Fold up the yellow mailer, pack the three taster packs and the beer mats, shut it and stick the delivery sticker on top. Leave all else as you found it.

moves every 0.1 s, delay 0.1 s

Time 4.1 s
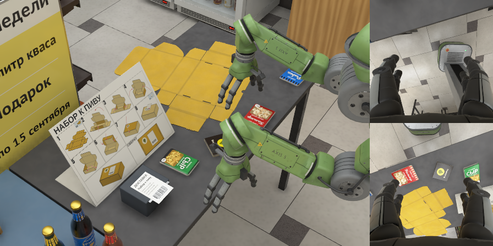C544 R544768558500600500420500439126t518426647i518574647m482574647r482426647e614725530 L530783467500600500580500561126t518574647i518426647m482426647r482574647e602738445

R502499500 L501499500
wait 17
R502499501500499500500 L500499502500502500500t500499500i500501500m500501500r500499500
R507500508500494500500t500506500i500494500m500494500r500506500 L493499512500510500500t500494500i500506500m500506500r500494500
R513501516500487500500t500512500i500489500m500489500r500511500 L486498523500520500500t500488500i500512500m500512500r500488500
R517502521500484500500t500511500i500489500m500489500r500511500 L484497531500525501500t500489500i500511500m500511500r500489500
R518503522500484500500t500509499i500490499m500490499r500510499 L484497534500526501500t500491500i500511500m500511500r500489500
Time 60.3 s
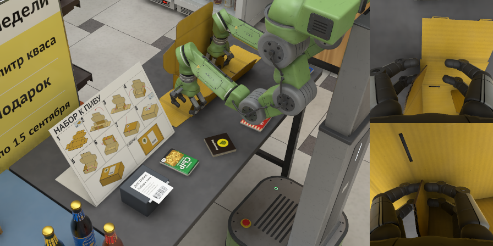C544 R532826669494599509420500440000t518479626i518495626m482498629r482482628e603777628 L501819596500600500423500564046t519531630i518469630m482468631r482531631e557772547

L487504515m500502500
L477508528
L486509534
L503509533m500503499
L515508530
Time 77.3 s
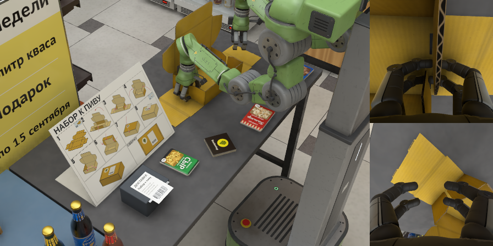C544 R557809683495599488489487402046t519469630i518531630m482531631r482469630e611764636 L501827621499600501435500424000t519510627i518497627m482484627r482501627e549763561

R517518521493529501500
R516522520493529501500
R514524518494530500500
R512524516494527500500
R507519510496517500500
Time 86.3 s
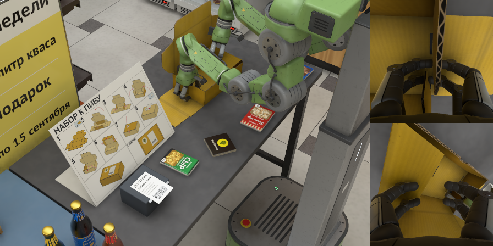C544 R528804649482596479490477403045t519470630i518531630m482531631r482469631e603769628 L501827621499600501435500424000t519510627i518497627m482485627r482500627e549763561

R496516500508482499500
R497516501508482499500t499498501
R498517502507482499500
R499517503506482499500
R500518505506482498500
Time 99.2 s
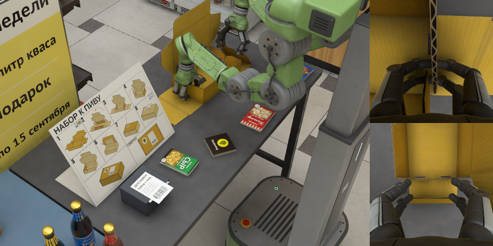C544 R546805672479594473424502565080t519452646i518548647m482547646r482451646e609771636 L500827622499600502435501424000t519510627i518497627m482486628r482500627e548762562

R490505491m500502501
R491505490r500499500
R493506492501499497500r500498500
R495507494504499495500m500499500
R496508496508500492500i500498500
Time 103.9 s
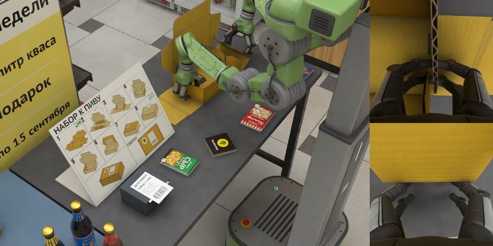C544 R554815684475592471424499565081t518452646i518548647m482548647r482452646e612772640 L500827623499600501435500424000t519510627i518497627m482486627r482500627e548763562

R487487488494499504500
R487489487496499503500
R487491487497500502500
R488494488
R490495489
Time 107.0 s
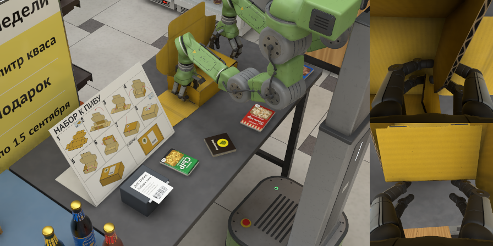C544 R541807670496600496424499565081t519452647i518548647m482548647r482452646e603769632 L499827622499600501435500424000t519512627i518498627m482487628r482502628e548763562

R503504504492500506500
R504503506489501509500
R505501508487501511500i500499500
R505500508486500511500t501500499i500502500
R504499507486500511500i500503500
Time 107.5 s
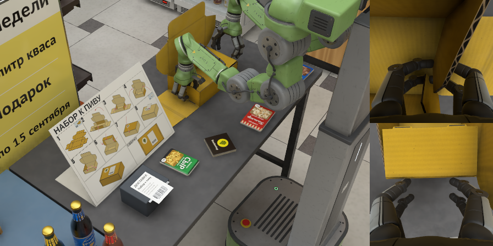C544 R542807671482596478424500565078t521451647i518545647m482548647r482452646e608771636 L499827622499600501435500424000t519512627i518498627m482487628r482502628e548762562

R503498505488500511500t499500499
R501496503491501508500
R500494501493501505500t498500500
R499493500496500503500
R498494499498500502500
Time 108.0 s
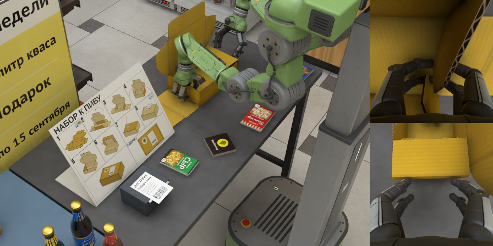C544 R543805672468587462424500565080t520452646i518547647m482548647r482452646e610771639 L499827622499600501435500424000t519512627i518498627m482487628r482502628e548762562

R496496497t499500500
R495498495499500500500
R496500497
hold
R499501501
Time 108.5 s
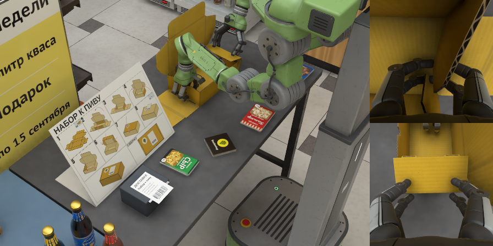C544 R542803670467586461424500565080t518452646i518548647m482548647r482452646e610771639 L499827622499600501435500424000t519512627i518498627m482487628r482502628e548762562

hold
R499501500
R496501497i500501499
R493501494r500500501
R491502492
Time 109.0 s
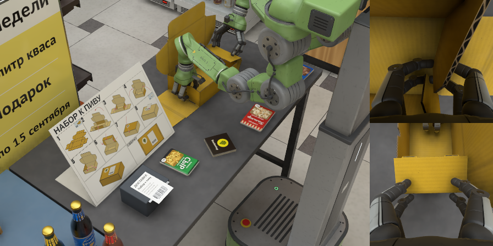C544 R541802669466586461424500565080t518452646i518548646m482548646r482452646e609771639 L499827622499600501435500424000t519512627i518498627m482487628r482502628e548762562

R491504491r500500501
R492505491500500499500m500501500
R492507491501500499500i500500501r500501501
R493508493503500498500m500502501
R495510494505500496500r500502501
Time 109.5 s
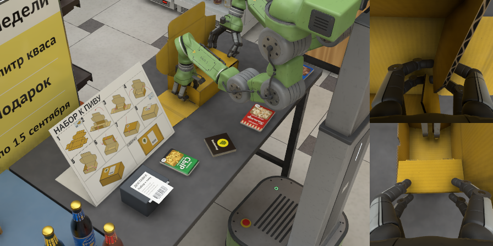C544 R536801665468587462424500565081t518452646i518549646m482547646r482451646e607771637 L499827622499600501435500424000t519512627i518498627m482487628r482502628e548762562

R497512496509500492500m500503501
R497511497512500490500r500502501
R496508497514500489500i500499500
R496509497514500488500
R497511497513500488500r500501500
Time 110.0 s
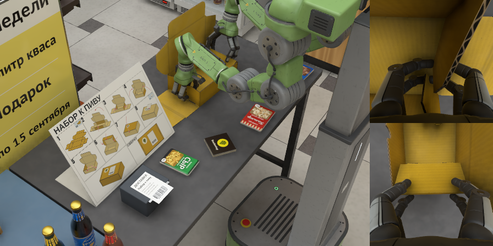C544 R535805664483597481424500565081t518452646i518548647m482549647r482452647e603770633 L499827622499600501435500424000t519512627i518498627m482487627r482502628e548762562

R498512498512500489500
R498514498510500491500
R498516499507500493500m500499499r500500499
R499518500504500496500
R499518500
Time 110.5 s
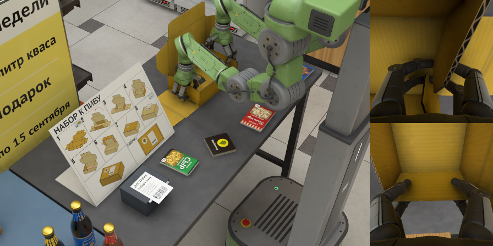C544 R535812663500600499424500565080t518452646i518548647m482549646r482453647e600771630 L499827622499600501435500424000t519512627i518498627m482487627r482502628e548762562

R500517499i500500499
R500515499m500499500
R499511499
R499506500
Rm500499501
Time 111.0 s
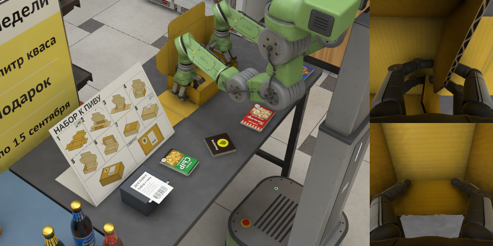C544 R535818663500600500424500565080t518452646i518548646m482548646r482452646e601772629 L499827622499600501435500424000t519512627i518498627m482487627r482502628e548762562

Rt500501501i500500501
Rr500501501
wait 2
R500505501
R501507502m500498500
R501506504t500500499
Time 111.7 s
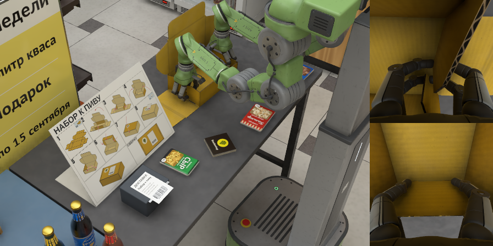C544 R535819663500600499424500565079t518453647i518548647m482548647r482452647e602773629 L499827622499600501435500424000t519512627i518498627m482487627r482502628e548762562

R502502505
R503500505
R503500505m500501500r500499500
R503499505t500499500
R502498505i500501500
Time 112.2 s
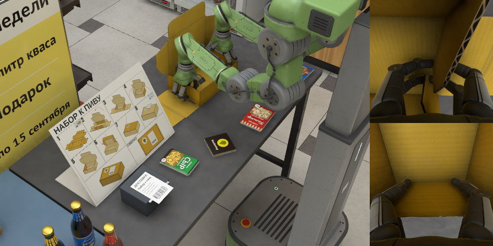C544 R537819665500600500424500565079t519452646i518548647m482547647r482452647e602773629 L499827622499600501435500424000t519511627i518498627m482487628r482502627e548762562

R502499504
hold
R501502503
R501505503
R501506503
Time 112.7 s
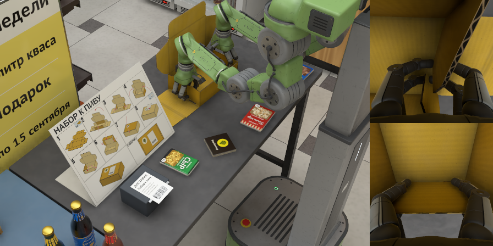C544 R537819666500600500424500565080t519452646i518548647m482548647r482452647e602773629 L499827622499600501435501424000t519511627i518498627m482487628r482502627e548762562

R501507502t499500501
hold
hold
Rt499501500
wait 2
R500502501
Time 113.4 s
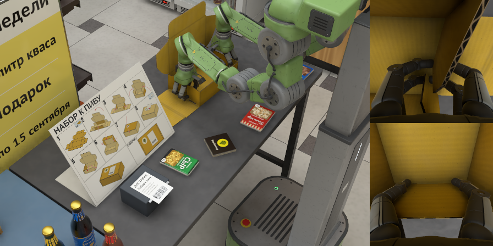C544 R537821666500600500424500565081t518452647i518549647m482548647r482452647e603773629 L499827622499600501435501424000t519511627i518498627m482487628r482502627e548762562

R500500500501500501500i500499500
R499495500504500505500
R498488500508500510500
R498484501511500513500
R499484502512500514500
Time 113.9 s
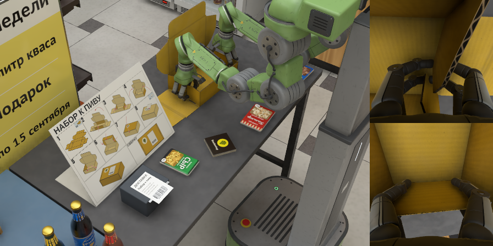C544 R536816666487599510425484565080t518452647i518548647m482548647r482452647e609776625 L499827622499600501435500424000t519511627i518498627m482487627r482502627e548762562

R499484502512500514500t500501499
R498484502512500514500t501501499
R498485502510500512500
R499488502508500509500
R499491502505499506500
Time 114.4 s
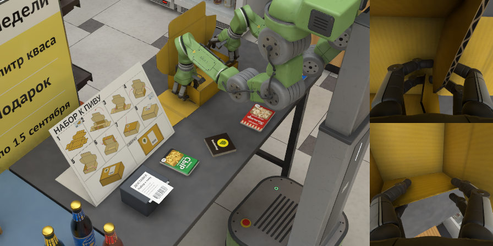C544 R535807667466589529433455559080t519452646i518548647m482548647r482452647e621780618 L499827622499600501435500424000t519511627i518498627m482487628r482502627e548762562

R499494502502500503500
R502498504499504502500
R505501505497507503500t499500501
R505502505498506502500
R503503504499504501500
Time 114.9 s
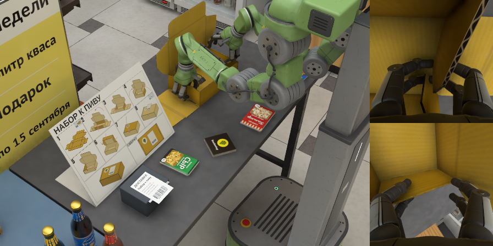C544 R536806668463587531440452564080t519452647i518548647m482548647r482452647e623781617 L499827622499600501435501424000t519511627i518498627m482487628r482502627e548762562

R501507503
R500512502
R500515502
R500515501t499500500
R501518501
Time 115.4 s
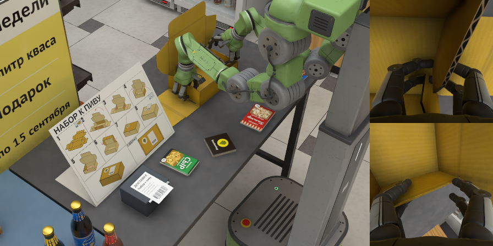C544 R536809668462586533442450564084t518453647i518552646m482548647r482452647e625781616 L499827622499600502435501424000t519511627i518498627m482487628r482502628e548762562

R501520502i500495501
R500519502i500491502
R500518503i500487503
R500517503i500484504
Ri500482504
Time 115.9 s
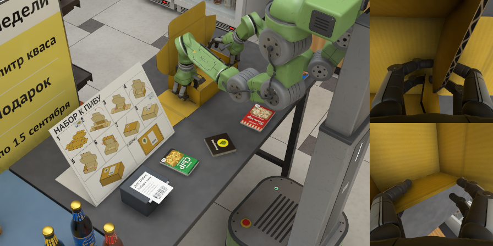C544 R536811668459585534443447563091t518453647i518559644m482548647r482452647e627782615 L499827622499600502435501424000t519511627i518498627m482486628r482502628e547762562

Rt500499499i500479503
Ri500477503
R500514502i500475503
R500509502496500494500i500473503
R500503502i500471503
R499497501i500470502
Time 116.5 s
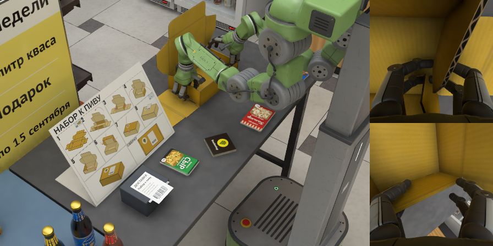C544 R536810668460585534443448563087t518452646i518555646m482548647r482452647e626782616 L499827622499600501435501424000t519511627i518498627m482486628r482502628e548762562

R498493498497499495500i500471501
R496493496499496495500t501500501i500475499
R494495494501494495500
R493496495502494496500i500506499
R495499497501495497500i500518500
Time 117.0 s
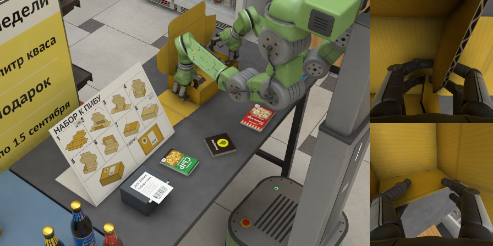C544 R534806666463587532436451559061t519452647i518529647m482548647r482452647e622781617 L499827622499600501435501424000t519511627i518498627m482486628r482502628e548762562

R497501498i500518500
R498501500i500512500
Ri500506499r500501499
Rt499500499
R499501500501500500500t499497500i500504500m500503500r500498500
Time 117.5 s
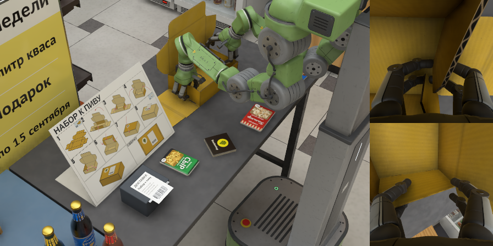C544 R534806666463587531434452557080t519452647i518548647m482548647r482452646e622780618 L499827622499600501435500424000t519511627i518498627m482487628r482502628e548762562

R499502501503500502500t499495500i500504500m500504500r500496500
R499503502504500505500t499495500r500495500
R499506501505501507500t499496500
R499508501505501507500r500497500
R501509501504501506500
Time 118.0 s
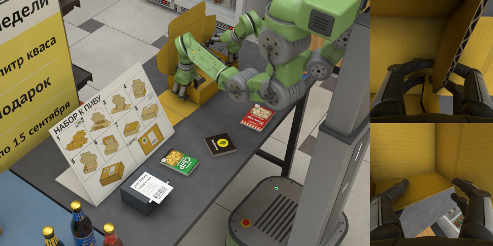C544 R533807666456582537438442553089t518447647i518551647m482551647r482447646e627782615 L499827622499600501435500424000t519511627i518498627m482487628r482502628e548762562

R501509502502502505500t500499500r500499500
R503507503500503503500
R504504506499504502500t501500500
R504502507499503501500r500501500
R504501506499502501500t500501500
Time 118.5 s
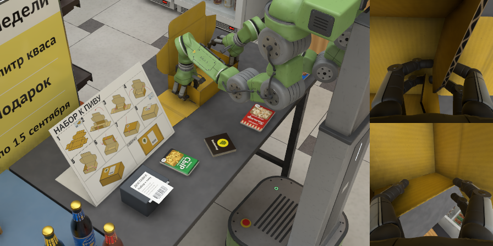C544 R535809668453579540444439556089t519446647i518551647m482551647r482446646e631782613 L499827622499600501435501424000t519511627i518497627m482486628r482502628e548762562

R503500505r500502500
R503500505
R502500505r500501500
hold
R501499503t499502500
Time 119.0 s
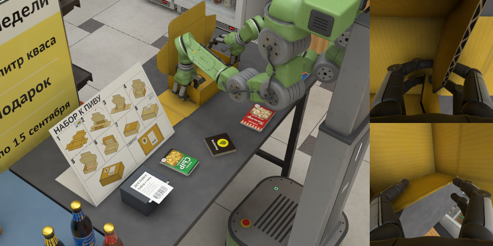C544 R536809669453579540446439557089t519447647i518551647m482551647r482448646e632782613 L499827623499600502435501424000t519511627i518497627m482486628r482501627e548762562

hold
R501500503
hold
Rt499502499
R501499504500498499500t499503499
R502499505501497499500
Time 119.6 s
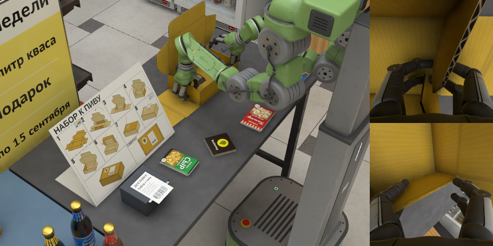C544 R536809669453579540446438557088t518447646i518551647m482551647r482448646e632782613 L499827623499600502435501424000t519511627i518497627m482486628r482501627e548762562

R502498505501497499500
R502498504501497498500t500502500
Rt500502501
hold
Rt499501501
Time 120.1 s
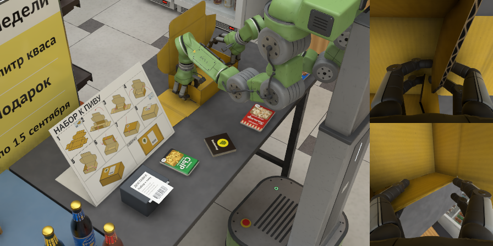C544 R536809670454579541444438556087t519449647i518551647m482551647r482448646e632782613 L499827623499600502435501424000t519510627i518496627m482486628r482501627e548762562

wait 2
R501502503
R501505503
R501508503499497499500t498501500
R501511503
R500512504499498498500t499499499
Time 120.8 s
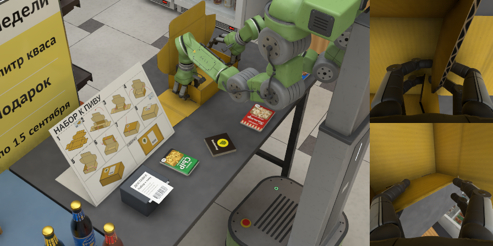C544 R536810670453579539444439556086t518450647i518552646m482551647r482448646e632782613 L499827623499600502435501424000t519510627i518496627m482486628r482501627e548762562

R499514505499498497500
R499516505498498496500t500498500
R499517505497498495500i500493502
R500516505497499495500i500488503
Ri500483504
